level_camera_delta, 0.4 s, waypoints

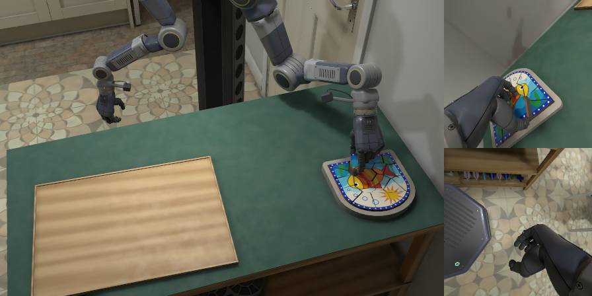R -424 1440 1517, 27 83 49, -40 56 -72, 32, tips 15 23 124, 21 70 125, 4 70 125, -12 70 122, -28 73 109. L 355 1107 964, -1 100 0, -11 0 99, 36, tips 15 -11 124, 15 -78 125, 6 -45 63, -10 -42 56, -22 -42 51. Base. Camera 1984, -1 74 68, 100 2 0

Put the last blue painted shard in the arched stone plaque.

R500500500500500500499t500499500i500500500m500500500r500500500l500500500 L499502499500500500484t501488499i501512499m500500500r500500500l501501500 B500500500
